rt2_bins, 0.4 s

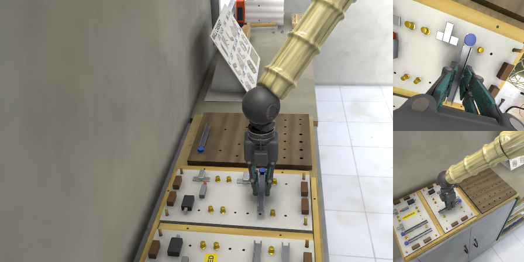R 701 -33 77, 0 -1 -100, -99 11 0, 16. Base. Camera 770 837 777, 8 -85 -52, -100 -4 -9

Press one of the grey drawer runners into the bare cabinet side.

0 127 129 122 129 128 124 255 128 128 128
